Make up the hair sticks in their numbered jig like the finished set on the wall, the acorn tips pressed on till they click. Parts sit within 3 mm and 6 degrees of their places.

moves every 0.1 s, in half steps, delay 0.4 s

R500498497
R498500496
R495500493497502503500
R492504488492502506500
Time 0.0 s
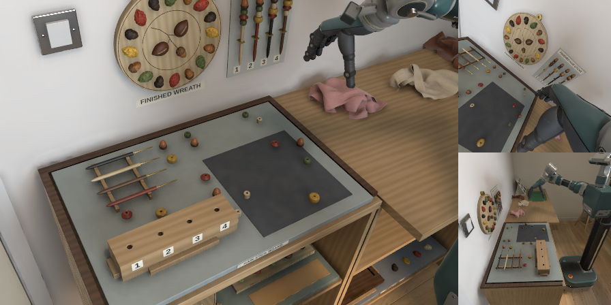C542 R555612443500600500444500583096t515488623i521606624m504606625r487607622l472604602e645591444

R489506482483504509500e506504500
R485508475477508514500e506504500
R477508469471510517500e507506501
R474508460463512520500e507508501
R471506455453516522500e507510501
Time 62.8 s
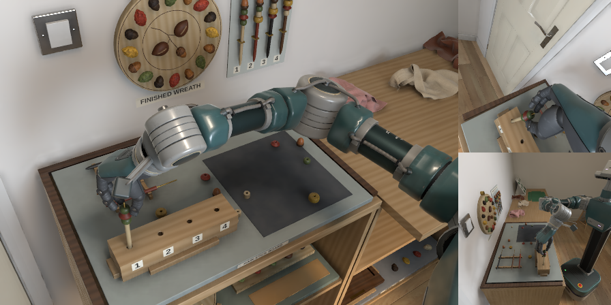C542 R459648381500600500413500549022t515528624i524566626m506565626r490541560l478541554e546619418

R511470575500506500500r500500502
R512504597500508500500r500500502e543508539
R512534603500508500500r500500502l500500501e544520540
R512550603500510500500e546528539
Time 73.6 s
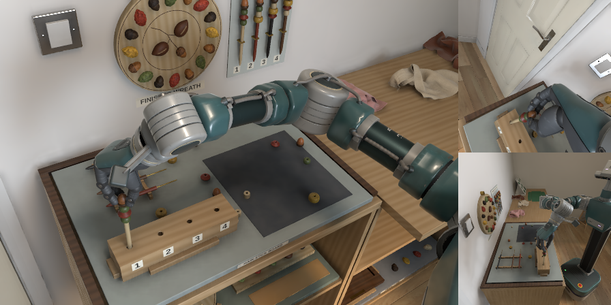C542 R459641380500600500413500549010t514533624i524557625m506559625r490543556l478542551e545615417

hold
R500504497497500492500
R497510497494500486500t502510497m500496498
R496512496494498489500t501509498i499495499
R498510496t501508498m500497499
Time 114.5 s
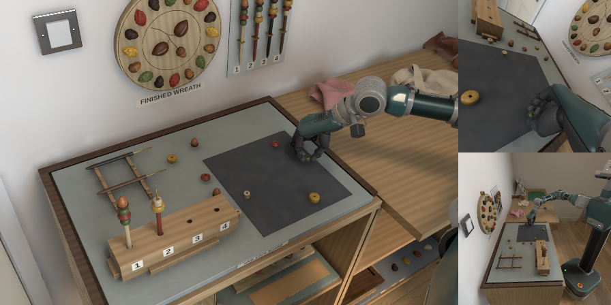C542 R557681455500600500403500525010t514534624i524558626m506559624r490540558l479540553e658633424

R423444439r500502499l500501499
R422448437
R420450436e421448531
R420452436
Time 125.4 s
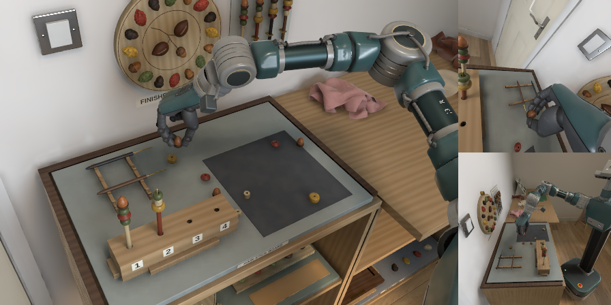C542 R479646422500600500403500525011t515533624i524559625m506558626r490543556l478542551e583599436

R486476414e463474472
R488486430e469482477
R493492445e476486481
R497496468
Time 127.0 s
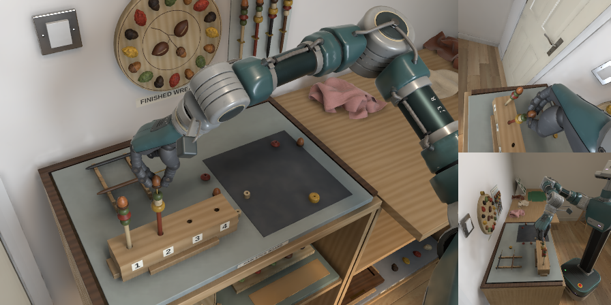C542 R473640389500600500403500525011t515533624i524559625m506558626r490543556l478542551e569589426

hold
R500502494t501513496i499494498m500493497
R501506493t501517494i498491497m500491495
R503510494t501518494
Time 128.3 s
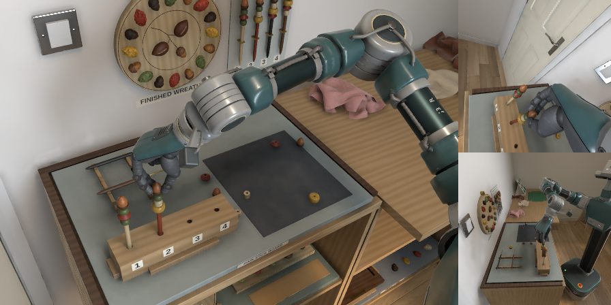C542 R473644388499600500403499525010t515534624i524559625m506558625r490543556l478542551e568591427

R503502497t502515496i499493498m500492497
R501494499t501514496
R503490497t501513496i499494498m500493497
R503486497
R503486497
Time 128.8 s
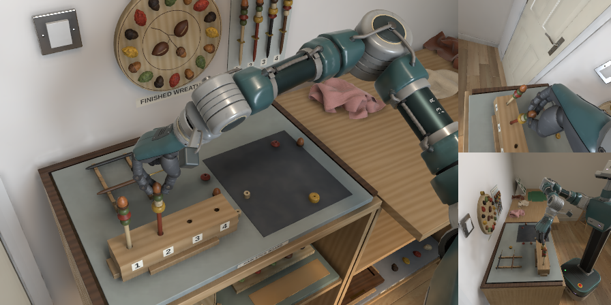C542 R473643388499600500403499525010t515533624i524558625m506558626r490543556l478542551e568591426

R503490497t501513496
Rt501512496m499494497
R500498497i499495498
hold
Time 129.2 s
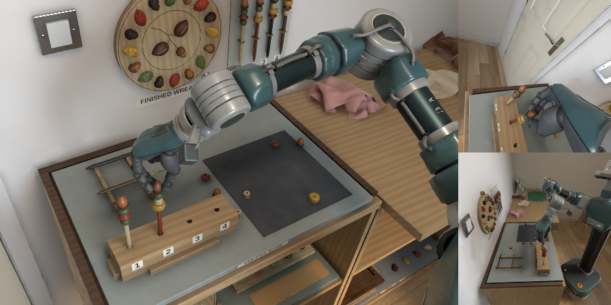C542 R473641388500600500403500525010t515533624i524558625m507558626r490543556l478542551e569590426

hold
hold
R500506497498500493500t501511497i499496499
R498510496496500486500t501509497m501495498e483498490
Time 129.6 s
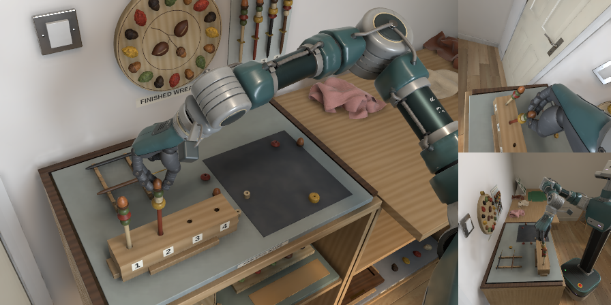C542 R473641388500600500403500525010t515533624i524558625m506558625r490543556l478542551e569590426

R497512494m501496498
R500506494500500494500t501509498i499496499m500496499
R503504497t500509498i499497499
R501502499499500499500t500508498m500496499l500500501
Rr500500501
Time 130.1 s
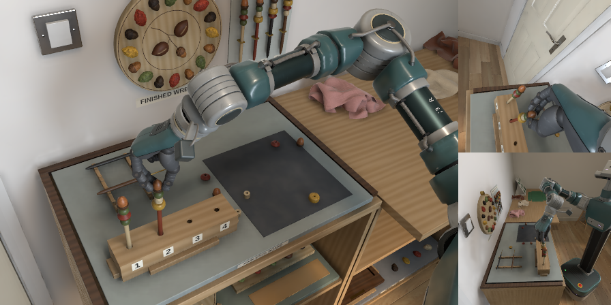C542 R473642388506600498403506525011t515532624i524558625m506558625r490543556l478542551e566590425

Rm500497499
hold
hold
Rt500504499i500499500m500499500
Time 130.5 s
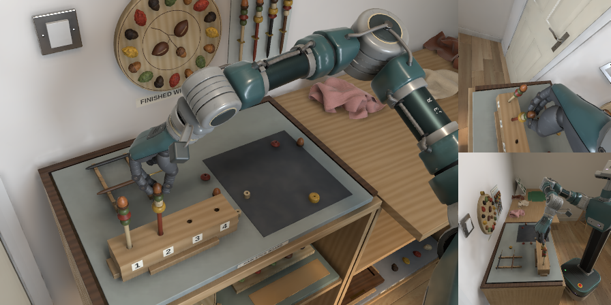C542 R473643388507600498403507525011t515532625i524559625m506558626r490543556l478542551e566590425

Rt501500500i501500500m501500500
Rt500499500i500501500m500501500
Rt500498500i500502500m500502500
Rt500498500i499503500m500503500
Rt500497500i500503500m500503500
Rt500496500i500506500m500507500r500498502l500499501
R501498496501500501500t500498500i500504500r500497504l501497503
Rr500498507l500499503
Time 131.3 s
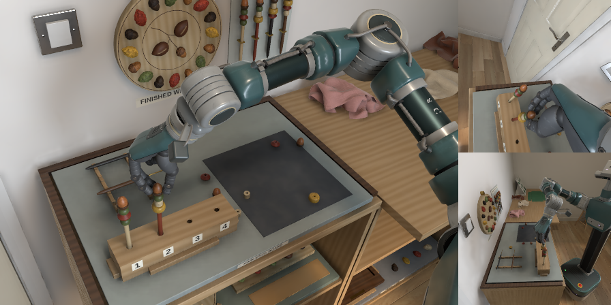C542 R473643388507600498403507525016t515529625i524561625m506560626r490542557l478542552e566590425

Rm500501500l501498504
hold
Rr500500502l501499503
Rr500500502
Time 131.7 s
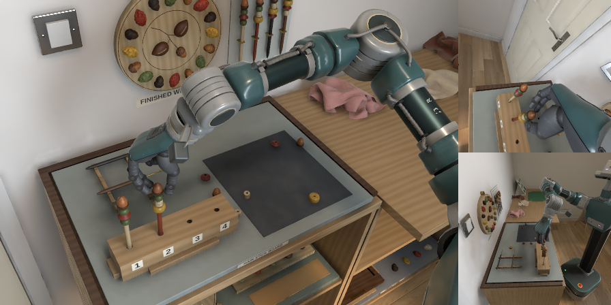C542 R473643388507600498403507525025t515526625i524566625m506566626r490540561l478540554e566590425

Rl500500502
hold
R501486499t500504499i500499500m500498499
R500462500t500508498i499497499m500496498r500501498l500501499
R491450519497504503500t500503500i499500500m500499500r500501500l500500501
R475460548493510505500t500504499i500499500m500498500r500500499l501500500
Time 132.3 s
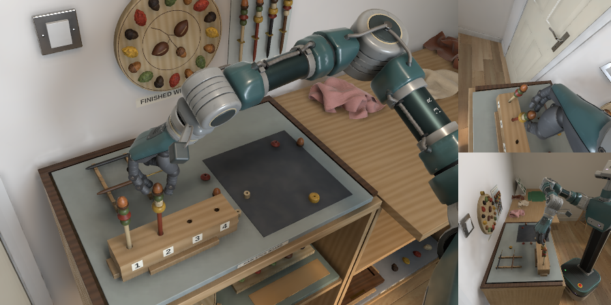C542 R473643388507600498403507525025t515527625i524566625m506566626r490540566l479539559e566590425

R464482575488516511500t500503499i500499500m500499500r500500497l501501498
R459508587484522515500t500499500i501499500m500499500r500500501l500500501e507530520
R460526585482526516500t500501500r500500501l500500501e508534521
R463532580481526518500t500503500i500499500m500498500r500500499l500500499e507538520
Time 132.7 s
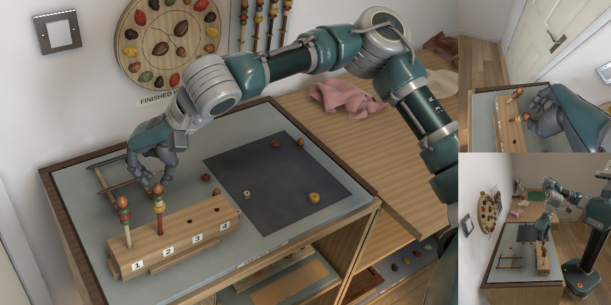C542 R472636391505600497404506527018t515532624i523564625m506564625r490541565l478539559e567589425

R467534572483526519500r500500497
R468538568483528519500t500497501i500500501m500500501r500500501l500500501
R471540565483528519500r500500502l500500502
R470542562481526518500m500502500
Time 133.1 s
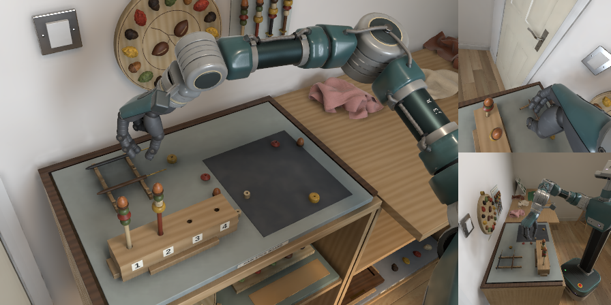C542 R463638408495599485409501541016t515533624i524564625m506563625r490540566l479539559e568596429

R472542561481526518500m500501500r500500501
R472544561481528518500i500500499e492536506
R473548559483528519500
R473552559484528518500
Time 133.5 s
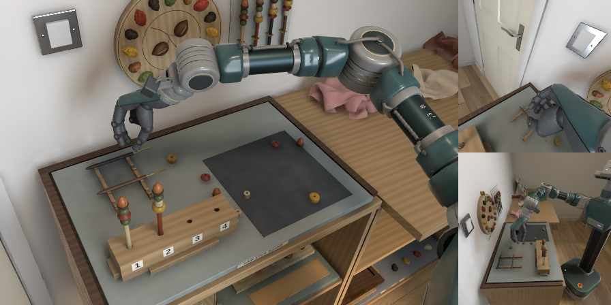C542 R455646422478594475418496557016t515532624i524564626m506563626r490540565l478539559e569604432

R472560561482528516500
R469564561481526518500
R472568558484524518500
R477568549487520515500
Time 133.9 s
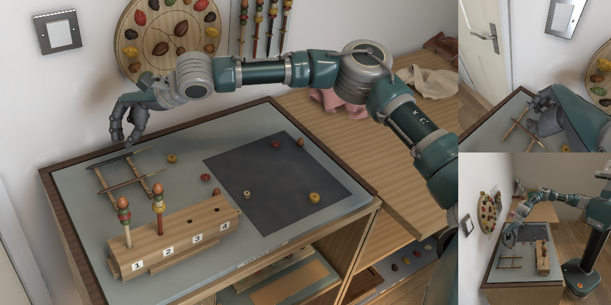C542 R449655434461587468431496572018t515531624i524563625m506563626r490540566l478539559e568612433

R483562533491514510500e474542487
R490552520496508504500
R495536509
hold
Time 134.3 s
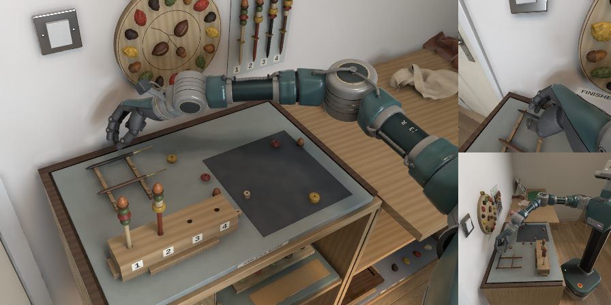C542 R442668447446577466445499584018t515531624i524563625m506563626r490540566l478539559e563623432

hold
hold
hold
hold
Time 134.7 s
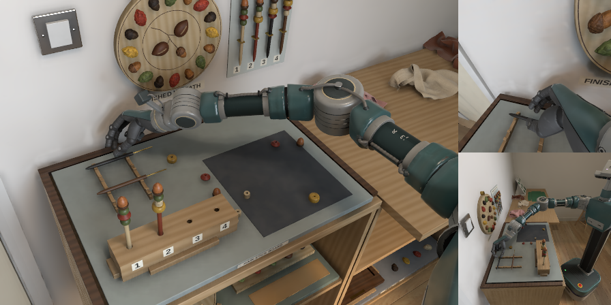C542 R439678451442574466449500586018t515531624i524563625m506563626r490540566l478539559e561628430

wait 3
R503512494
R503526494
R503534494
R501528496t500503500i500498501m500497500
R501518496t500505500i500496501m500494500
